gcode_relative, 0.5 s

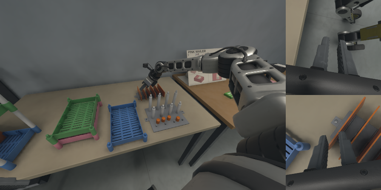R 600 -322 109, 49 31 -81, 54 -84 0, 20. L 298 190 155, -15 -55 -82, -96 27 0, 16. Base. Head -30 37. Camera 115 -44 471, 69 -40 -61, -50 -86 0

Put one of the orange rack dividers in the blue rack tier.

T1 G91 G1 X2.8 Y-74.1 Z-3.7 A-1.6 B2.9 C-19.2 S19.7
